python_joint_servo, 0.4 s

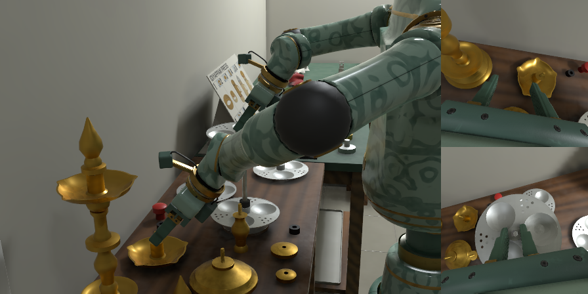R joints 81 21 -86 123 89 -128 -38, 436 -39 231, 57 -1 -82, -2 -100 0, 21. L joints 87 59 -114 113 43 -56 -85, 521 284 116, 64 -4 -77, -7 -100 0, 60. Torso joints 388. Base. Camera 186 1117 593, 24 -91 -33, -97 -24 -4
right.servo_j([1.408, 0.359, -1.496, 2.140, 1.558, -2.229, -0.669])
right.gripper.move(0.021)
left.servo_j([1.514, 1.032, -1.982, 1.965, 0.754, -0.972, -1.479])
left.gripper.move(0.060)
torso.move(0.388)
base.move(0.000, 0.000, 0.000)

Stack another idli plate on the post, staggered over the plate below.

right.servo_j([1.440, 0.142, -1.570, 2.026, 1.597, -2.269, -0.520])
right.gripper.move(0.012)
left.servo_j([1.514, 1.031, -1.981, 1.966, 0.755, -0.974, -1.478])
